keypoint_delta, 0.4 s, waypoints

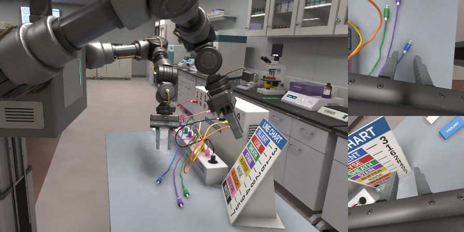R 187 228 725, 45 88 -13, -26 0 -96, 32. L -22 386 1004, 2 89 -45, -100 -2 -9, 32. Base. Camera 519, 1 25 97, 100 -5 0

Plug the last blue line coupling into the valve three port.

R500500500 L508583482473499513471497483 B500500500
